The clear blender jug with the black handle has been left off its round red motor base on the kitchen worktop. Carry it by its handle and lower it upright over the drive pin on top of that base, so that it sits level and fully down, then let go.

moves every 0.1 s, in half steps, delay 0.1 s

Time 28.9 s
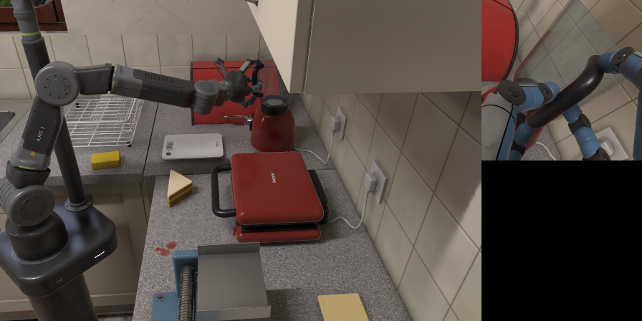C534 R515621545562511577578503437007t500486646i556500647m499509646r441500646e389595475

Rt498516491
Rt498516491
Rt498516492i473496495r530498497
Rt498516492
R500498500t498516491r530497497
Rt498516491i473497495
Rt498516491
Rt498516491
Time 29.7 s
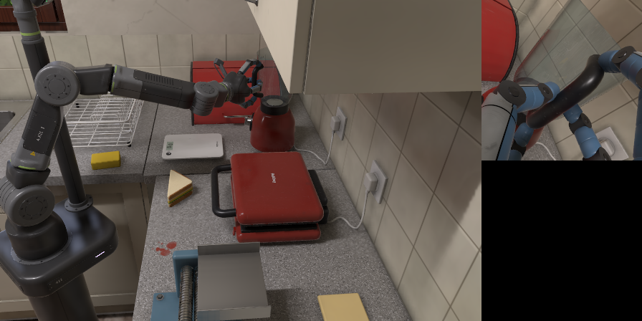C534 R515622545562511577578503437007t500486647i556500646m500509646r442500646e389595475

R500500500500500500500t498514493i477497496m501481488r526498498
Rt499506497i490499499m500491495r511499500
Rt500499500i500500501m500501500r499500500
Rt500499500i501500500
Rt500499499i501500500m500501499r498500500
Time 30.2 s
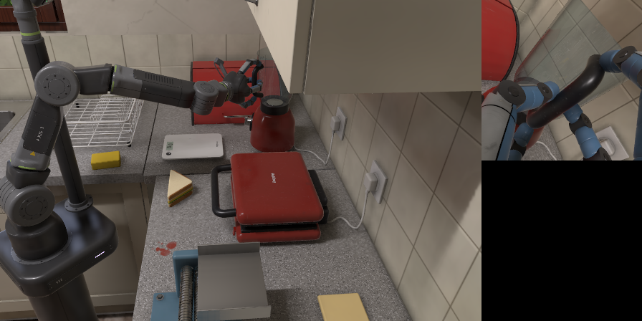C534 R515622545562511577578503437010t500485647i558500646m500510647r441500646e389595475

Rt500498499i502500500m500501499r498500500
Rt500495499i504500500m500504499r496500500
Rt500483500i509500500m500517500r490500501
Rt500474500i514500500m500528500r486500501
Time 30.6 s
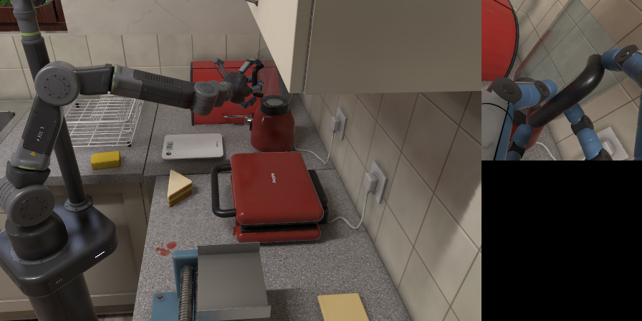C534 R515621545562511577578503437015t500481646i560500647m500513646r438501646e389595475

Rt500472500i517500500m500534500r484500500
Rt500476500i518500500m500532500r484500500
Rt500480500i513500500m500527500r488499500
Rt500484500m500520500
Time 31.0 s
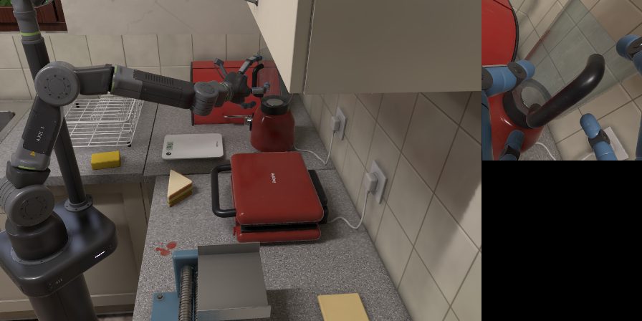C534 R515622545562511577578503437078t500451647i579500647m500545647r420501647e389595475

Ri502500500
Rt500495500
hold
hold
